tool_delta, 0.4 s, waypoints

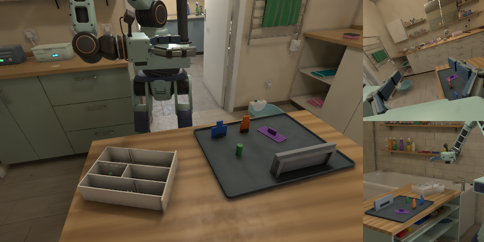R 12 123 612, 95 7 29, 29 5 -96, 138. Base. Camera 1232, -3 55 84, 100 5 0

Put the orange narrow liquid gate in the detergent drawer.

R476518527499486499461 B501499500
